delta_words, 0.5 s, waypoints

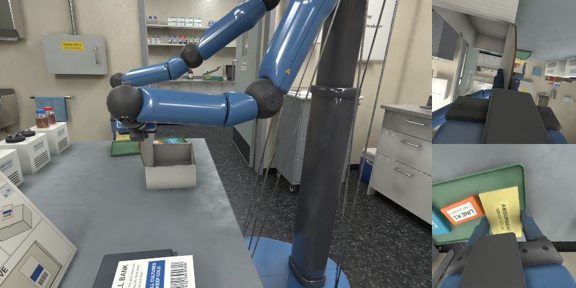R -398 301 1080, 0 100 -1, -94 0 -33, 69. L -211 197 722, -11 52 85, -99 3 -14, 7. Base. Camera 1152, 1 30 95, 100 -2 0

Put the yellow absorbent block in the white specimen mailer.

R right 18 up 9 near 2 tipaway 0 close 3 L up 1 tipaway 0 close 6 B500500500
